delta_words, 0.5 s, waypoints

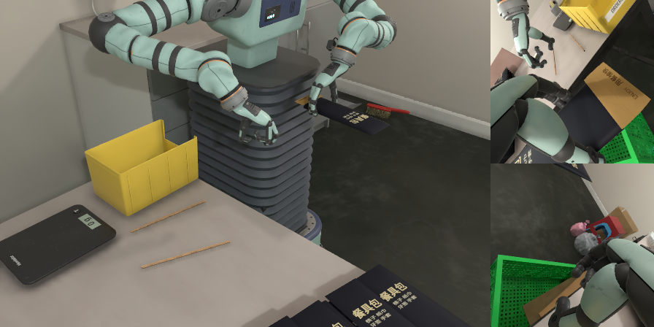R 26 588 1022, 0 100 0, 95 0 -31, 18, tips 14 17 90, 14 57 91, 5 36 62. L 197 560 1173, 5 100 -2, 75 -2 66, 70, tips 13 1 105, 18 -81 106, 4 -81 105. Camera 737, -1 53 85, 100 1 0

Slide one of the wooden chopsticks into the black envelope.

R left 70 down 30 near 60 cw 16 close 6t500506500i500498499m500500500 L right 10 up 40 near 20 tipaway 4 ccw 32 tipleft 1 close 15t500497501i500503500m500501500
